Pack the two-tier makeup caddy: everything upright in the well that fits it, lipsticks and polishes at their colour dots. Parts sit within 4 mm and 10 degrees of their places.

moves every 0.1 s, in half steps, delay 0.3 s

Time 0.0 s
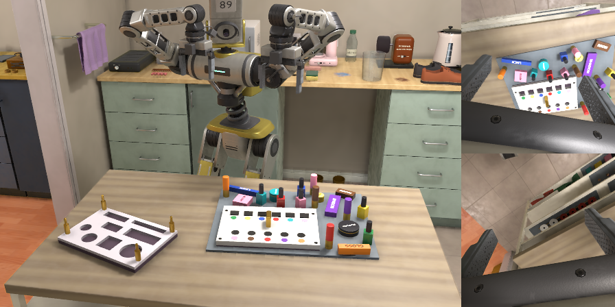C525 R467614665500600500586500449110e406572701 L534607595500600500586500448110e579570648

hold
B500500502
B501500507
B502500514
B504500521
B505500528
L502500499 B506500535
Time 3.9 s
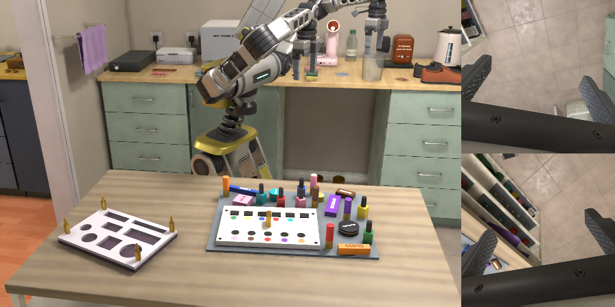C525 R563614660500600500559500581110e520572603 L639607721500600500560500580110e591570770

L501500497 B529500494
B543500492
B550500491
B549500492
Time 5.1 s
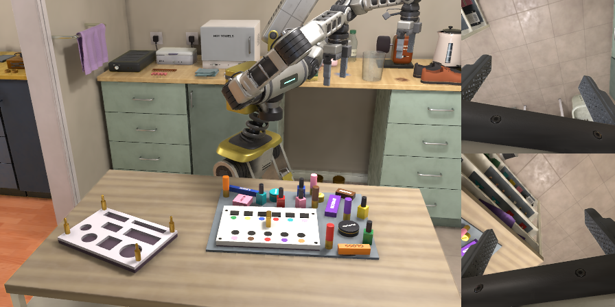C525 R585614641500600500562500579110e542572585 L663606699500600500562500579110e616570750

R464520438500532500500
R460524421500532500500e432518446
R457526414500532500460e424522448
R452526414500532500460e421528451
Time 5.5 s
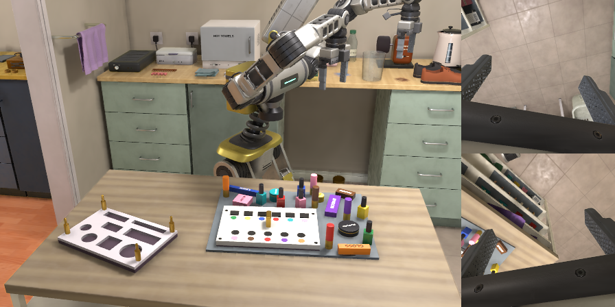C525 R582617633500600500573500568110e537573580 L664607699500600500562500579110e616570750

R453526416500532500460e421532456
R455526415498534501460e420534463
R457526414499534503471e421538469
R457524414498532501500e422542475
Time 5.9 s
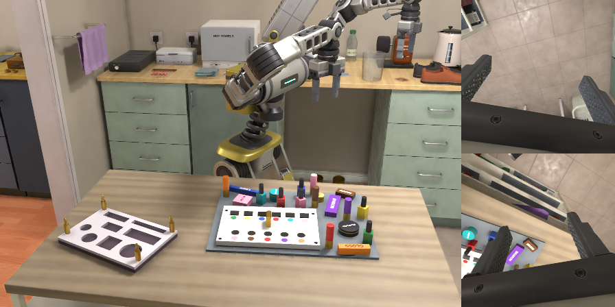C525 R572622614501600501588499548070e521578568 L664607699500600500562500579110e616570750

R455526415500532500500e422544480
R455528415500532500500e424546485
R455530415498532501500e428546492
R456532417498532501500
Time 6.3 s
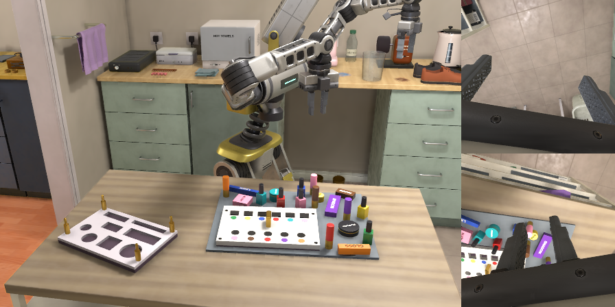C525 R562628595501600500597499524029e503587560 L664607699500600500562500579110e616570750

R459536420500534500500
R466544434500534500500
R475548452498532501500
R485540474498526501500
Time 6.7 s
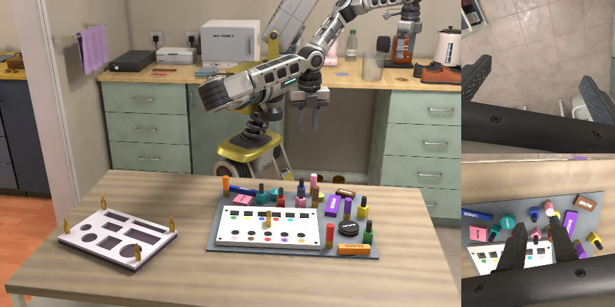C525 R553635577501600500600499499029e487598558 L664607699500600500562500579110e616570750

R495528489498522501500
R498516496
R500504500500504500500
hold
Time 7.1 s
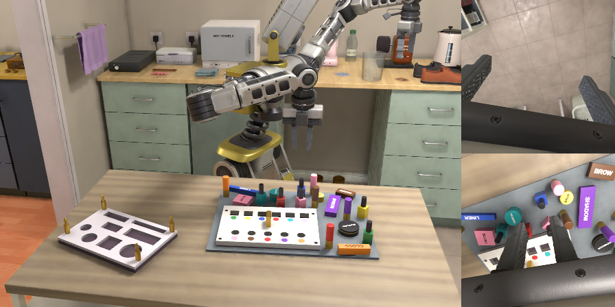C525 R548644567500600500597500477029e478606559 L664607699500600500562500579110e616570750

hold
R502496499500502500500
R503498496500508500500
R505520496500516500500
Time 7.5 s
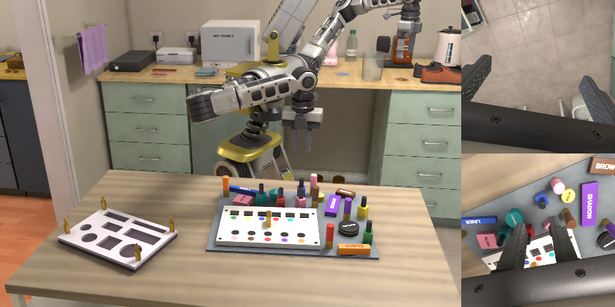C525 R548646567500600500596500473029e478606559 L664607699500600500562500579110e616570750

R504548494500522500500
R503568492500524500500
R505574491500524500500
R505560496500518500500e497508499
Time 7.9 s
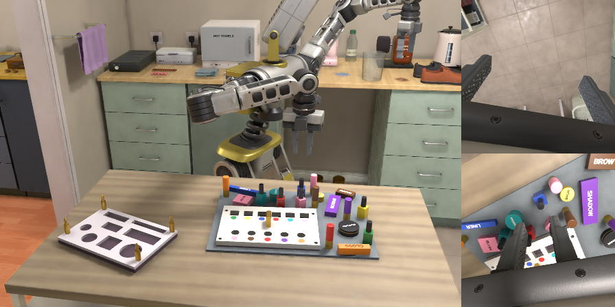C525 R548649567500600500593500464029e478607559 L664607699500600500562500579110e616570750

R502538499499510498500
R500516500499504498500
hold
hold
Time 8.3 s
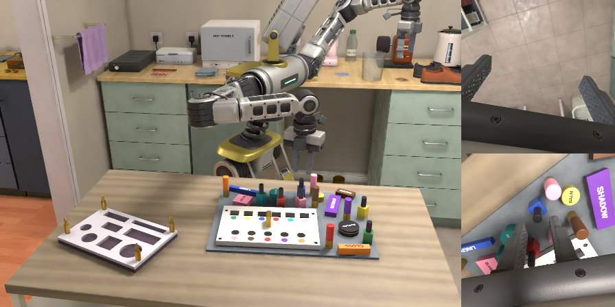C525 R549662565500600500587500451029e478610558 L664607699500600500562500579110e616570750

hold
R500514500500502500500
R500530500
R498536501
R498532501
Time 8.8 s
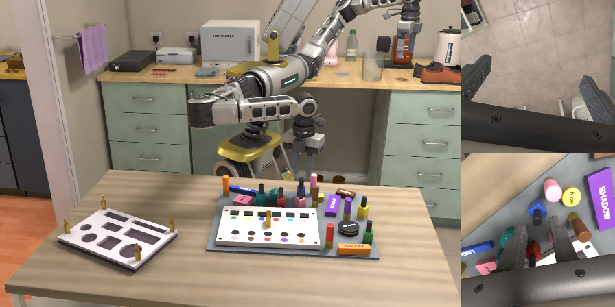C525 R549664565500600500586500450029e477610558 L664607699500600500562500579110e616570750

R500522500
R500514500
R500506500
hold
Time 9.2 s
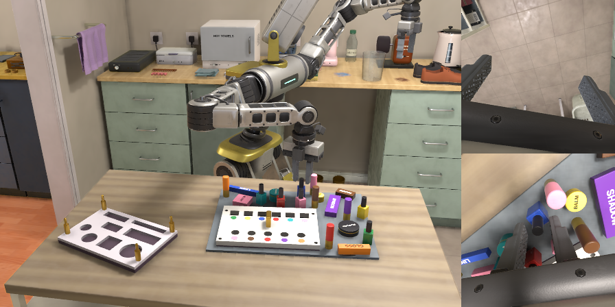C525 R549671565500600500586500449029e477612558 L664607699500600500562500579110e616570750

R500500500501500502480
hold
hold
hold
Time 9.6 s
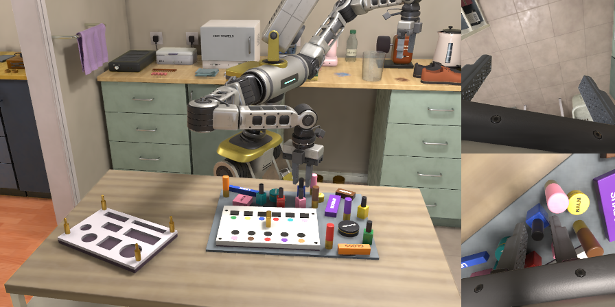C525 R549672565500600500586500449029e477613558 L664607699500600500562500579110e616570750

R500498500500500500496
R500486500499500498504
R499468498
R493444495
R487428486
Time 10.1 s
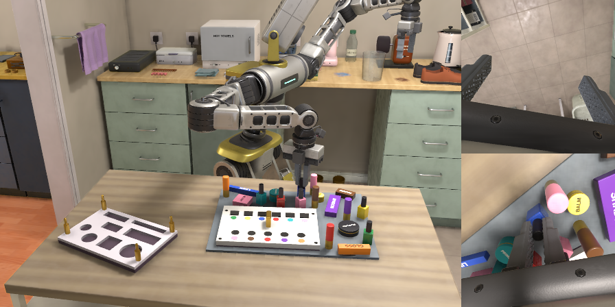C525 R549672565500600500586501449013e478612558 L664607699500600500562500579110e616570750

R471426472
R454434455
R442456443500498500500
R434478436
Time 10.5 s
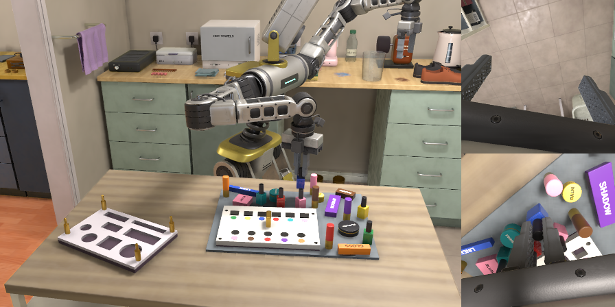C525 R547661564501600500586499449013e475611559 L664607699500600500562500579110e616570750

R430494432
R430506432
R434524436499498503500
R439540443
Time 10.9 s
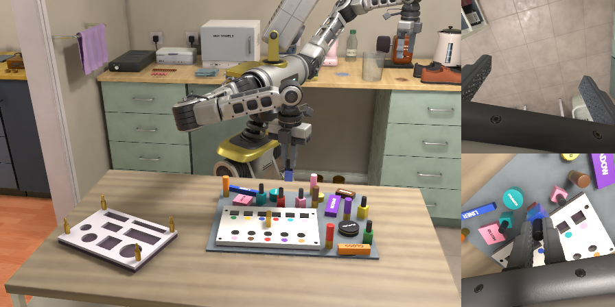C525 R535651552501600500586499450013e466614563 L664607699500600500562500579110e616570750

R456554459
R475560476
R490548489
R497532495e495512504 Le500500500
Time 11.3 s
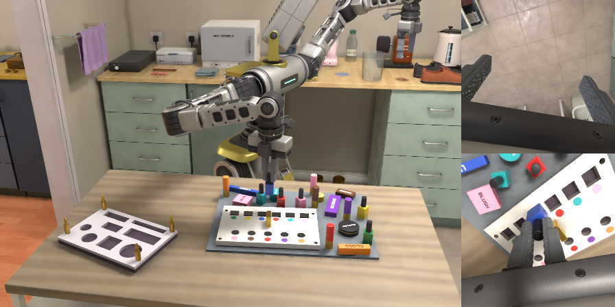C525 R521656538500600500587500450013e458619568 L664607699500600500562500579110e616570750

R499516498
hold
hold
hold
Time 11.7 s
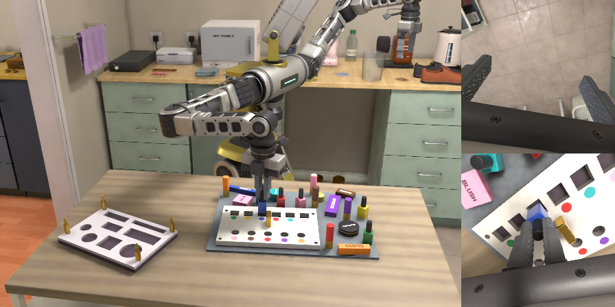C525 R517666534500600500587500450013e456622570 L664607699500600500562500579110e616570750

R501500502
R501502502
R501504502
R501508502
R500510500
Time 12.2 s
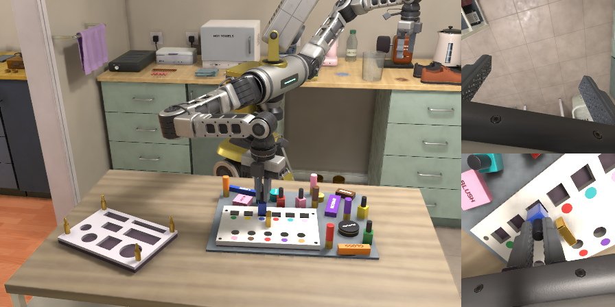C525 R517667534500600500587500450013e456622570 L664607699500600500562500579110e616570750

R500510500
R500510500
R500510500
R500510500
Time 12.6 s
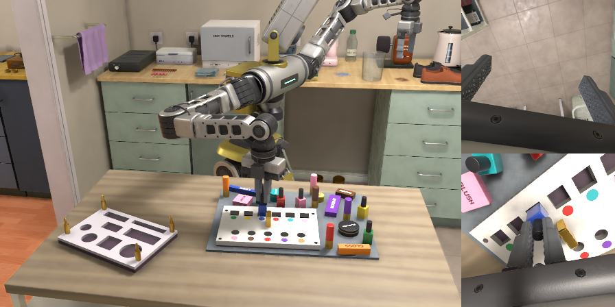C525 R517668535500600500587500450013e456622571 L664607699500600500562500579110e616570750

R500510500
R500508500
hold
hold
